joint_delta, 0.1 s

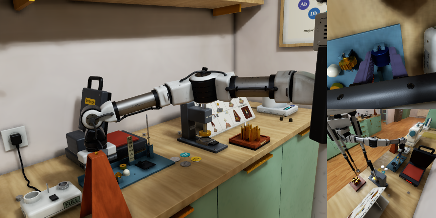R joints -38 90 -102 54 -84 80 -115, 526 607 28, 1 0 -100, -46 89 0, 28. Torso joints 634. Camera -248 562 446, 95 -22 -24, -24 -97 -7

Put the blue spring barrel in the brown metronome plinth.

R501502501501501502500472
